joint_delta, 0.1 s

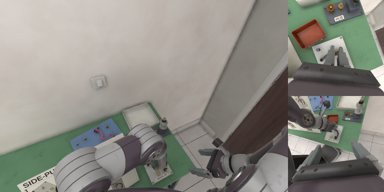R joints 53 7 33 135 64 43 14, 266 -234 256, 36 55 -75, 79 -61 -8, 94. L joints -51 31 63 76 65 -24 160, 371 -69 69, 49 -3 -87, -7 -100 -1, 14. Torso joints 810. Base. Camera 23 -1 890, 72 1 -70, 1 -100 0

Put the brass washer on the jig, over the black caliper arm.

L499498508495493498509486 B500500500
